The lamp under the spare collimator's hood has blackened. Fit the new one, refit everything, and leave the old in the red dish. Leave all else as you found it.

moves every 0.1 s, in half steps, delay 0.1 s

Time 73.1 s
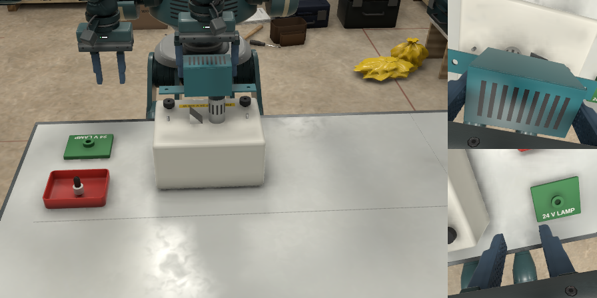C536 R438649517499600500400499494038e375608554 L492640506500600500400500495100e554586548

L500540500
L502554499
L502556499
L500546500e503514492
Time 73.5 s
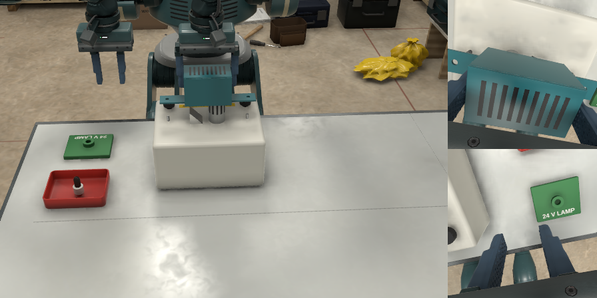C536 R438649517499600500400499494038e375608554 L492649506500600500400500495100e556591546

L500530500e500506496
L498512501
hold
hold
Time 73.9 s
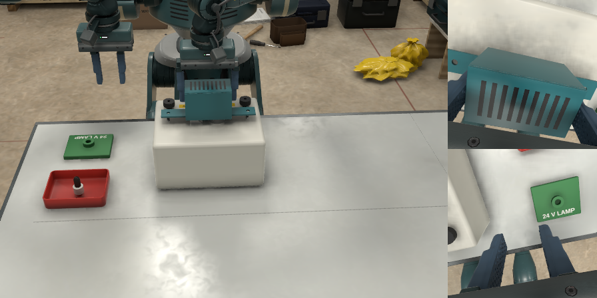C536 R438649517499600500400499494038e375608554 L492654506500600500400500494100e556592545

hold
L500502500
L500506500
L500510500
L500510500
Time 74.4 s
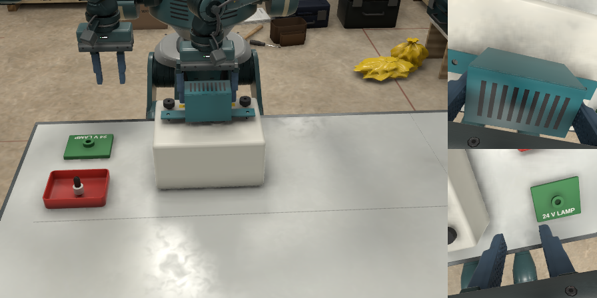C536 R438649517499600500400499494038e375608554 L492656506500600500400500494100e556592545

L500510500
L500510500
L500510500
L500510500
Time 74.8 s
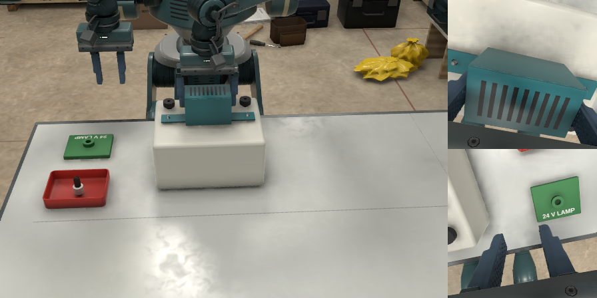C536 R438649517499600500400499494038e375608554 L492658506500600500400500495100e556594544

L500508500
L500512500
L500500500
hold
hold
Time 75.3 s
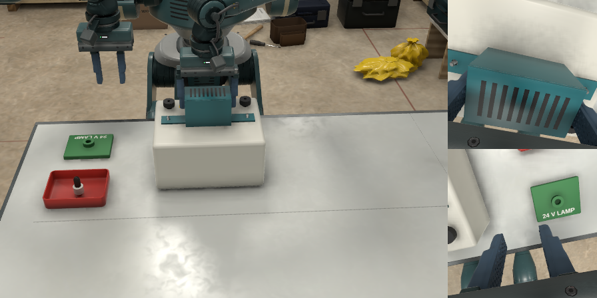C536 R438649517499600500400499494038e375608554 L492659506500600500400500495100e556594544

hold
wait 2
L500500500500500500510
hold
hold
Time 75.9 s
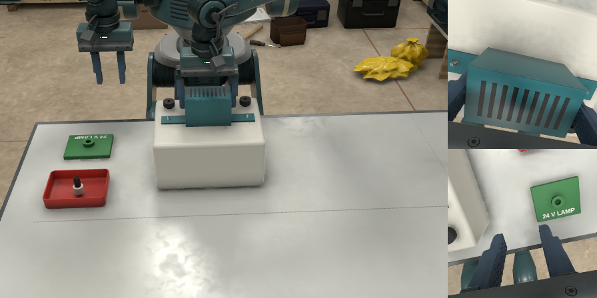C536 R438649517499600500400499494038e375608554 L492659506500600500400500495109e556594544

hold
L500488500
L500462500
L506442504
